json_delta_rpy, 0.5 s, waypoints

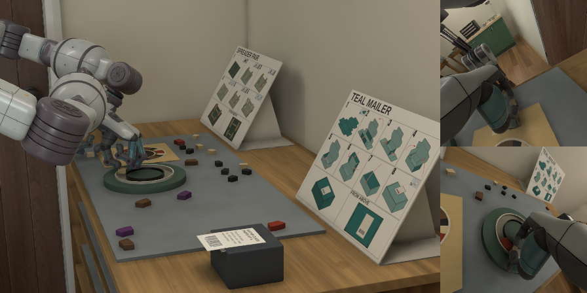R 562 147 924, -4 -6 -100, 87 -50 0, 7, tips 24 38 133, 27 74 136, 9 55 81. L 458 383 908, 0 1 -100, 97 26 1, 14, tips 24 -34 133, 26 -82 136, 8 -54 93. Base. Camera 610 -1756 1506, 11 96 -27, 99 -12 -2

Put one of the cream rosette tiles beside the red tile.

{"right": {"position": {"x": 0.3, "y": 0.2, "z": 1.9}, "grip": 0.07, "thumb": {"thumb_x": 0.0, "thumb_y": -1.0, "thumb_z": 0.0}, "index": {"index_x": 0.0, "index_y": 1.0, "index_z": 0.0}, "middle": {"middle_x": 0.0, "middle_y": 0.1, "middle_z": 0.0}}, "left": {"position": {"x": 0.9, "y": -0.5, "z": -0.9}, "rotation": {"roll": -0.5, "pitch": 0.2, "yaw": -0.5}, "grip": 0.04, "thumb": {"thumb_x": 0.0, "thumb_y": -5.0, "thumb_z": 0.0}, "index": {"index_x": 1.0, "index_y": 8.2, "index_z": 0.1}, "middle": {"middle_x": 0.0, "middle_y": -0.1, "middle_z": -0.2}}}
